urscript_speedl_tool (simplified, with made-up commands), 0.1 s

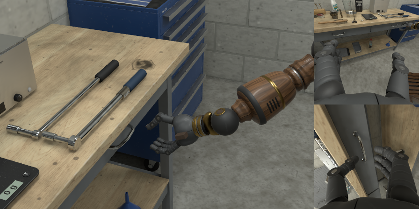R -30 752 1013, -84 43 34, 33 90 -29, 38, tips 0 -29 145, 23 27 146, 0 27 146, -23 27 146. L 100 527 134, -66 30 68, 72 3 69, 126, tips 0 76 145, 23 -74 147, 0 -74 147, -23 -74 147. Camera 1571, -2 54 84, 100 3 0

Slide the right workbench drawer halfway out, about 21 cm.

right: speedl(in_tool([-0.005, -0.004, 0.044, 0.48, -0.28, -0.24]), a=5)
right: rq_move(176)
right: set_thumb([0.000, 0.000, 0.000])
right: set_index([0.000, 0.000, 0.000])
right: set_middle([0.000, 0.000, 0.000])
right: set_ring([0.000, 0.000, 0.000])
left: speedl(in_tool([0.000, 0.000, 0.000, 0.00, 0.00, 0.00]), a=5)
left: rq_move(0)
left: set_thumb([0.000, 0.000, 0.000])
left: set_index([0.000, 0.000, 0.000])
left: set_middle([0.000, 0.000, 0.000])
left: set_ring([0.000, 0.000, 0.000])
